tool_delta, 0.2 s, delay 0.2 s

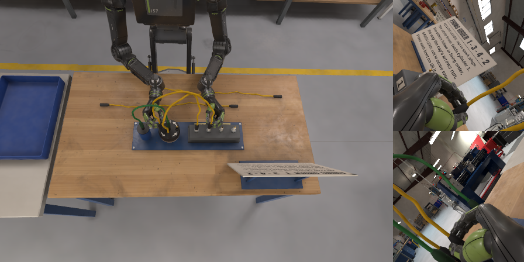R -114 961 416, 56 0 -83, -83 -4 -56, 11, tips 15 33 124, 24 58 125, 6 59 125, -10 43 56, -22 42 51. L 122 962 421, -37 0 -93, -93 -1 37, 11, tips 14 -33 124, 24 -58 125, 6 -59 125, -10 -43 56, -22 -42 51. Base. Camera 1111, 5 93 37, 100 -6 0

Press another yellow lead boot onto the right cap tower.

R495500499500500502489t502524491i498487495m499489496r500499500l501500500 L496500500500500501489t502476490i498511496m500512494r500501501l501500500 B500500500
